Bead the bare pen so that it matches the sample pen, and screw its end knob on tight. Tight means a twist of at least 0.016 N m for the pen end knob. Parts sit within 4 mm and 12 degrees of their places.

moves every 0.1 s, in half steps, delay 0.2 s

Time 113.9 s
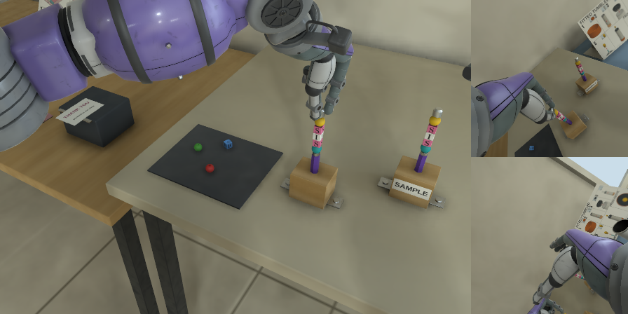C540 R558543322469488594594510532096t515488623i521606624m504606625r487607622e547618244 L529584373502600502433503426000t510465625i520446626m506455575r490459566e440550335

L500502502t497498500i502501500
Lt496500499i504498500
Lt496502499i505497500
Lt498503500i502496500
Lt503506500i497492500
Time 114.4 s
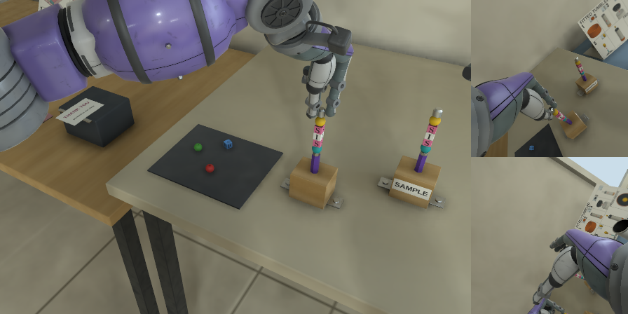C540 R558543322469488594594510532096t515488623i521606624m504606625r487607622e547618244 L529584373502600502433503426000t504464624i526449626m506455575r490459566e440550335

Lt509506500i492490500
Lt512505500i490493500
Lt509501500i493497500
Lt504496499i497504499
Lt501492498i500509498
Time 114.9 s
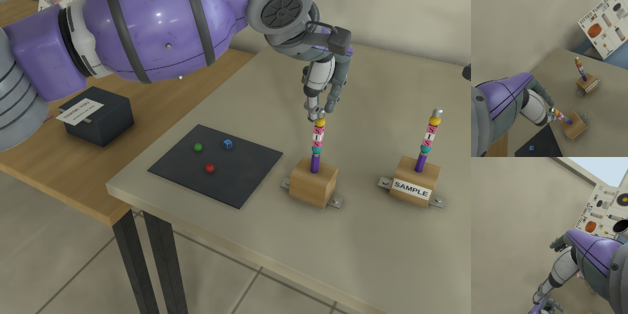C540 R558543322469488594594510532096t515488623i521606624m504606625r487607622e547618244 L529584373502600502433503426008t515470625i516439627m506455575r490459566e440550335

Lt500491498i501509498
Lt499493499i501507499
Lt498493499
Lt498493499i502507498
Lt497492499i503508498
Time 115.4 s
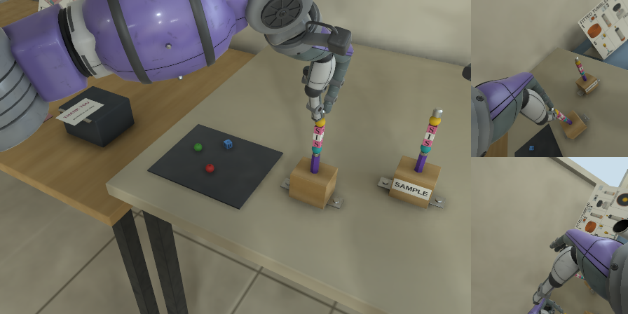C540 R558543322469488594594510532096t515488623i521606624m504606625r487607622e547618244 L529584373502600502433503426002t515467624i516444626m506455575r490459566e440550335

Li504508498
Lt498491498i504508498
Lt499491498i503508498
Lt500491499i502508498
hold
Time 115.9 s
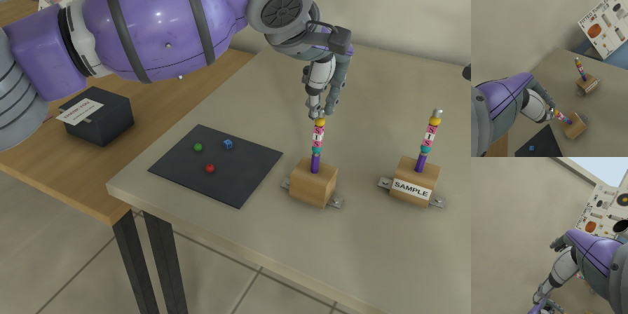C540 R558543322469488594594510532096t515488623i521606624m504606625r487607622e547618244 L529584373502600502433503426000t509465625i522446626m506455575r490459566e440550335

Lt497499500i503500500
Lt495501500i504497500
Lt496502499i503496500
Lt501505499i499493500
Lt507507499i494490500
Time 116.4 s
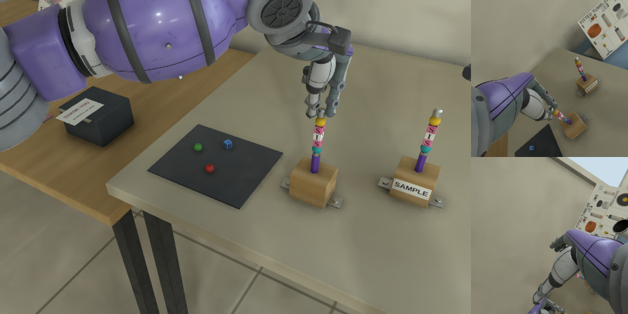C540 R558543322469488594594510532096t515488623i521606624m504606625r487607622e547618244 L529584373502600502433503426000t503464625i526449626m506455575r490459566e440550335

Lt511506500i490492499
Lt510503500i492496500
Lt506498500i496502500
Lt503493499i500507499
Lt501491499i501509499
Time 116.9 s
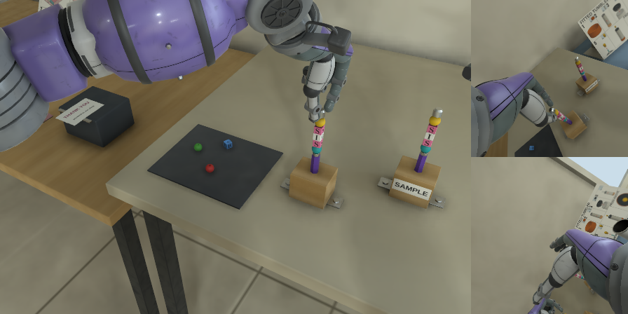C540 R558543322469488594594510532096t515488623i521606624m504606625r487607622e547618244 L529584373502600502433503426007t515470624i516440626m506455575r490459566e440550335

Lt499492499i501508499
hold
Lt498493499i502507498
Lt498493498
Lt497492498i503507497
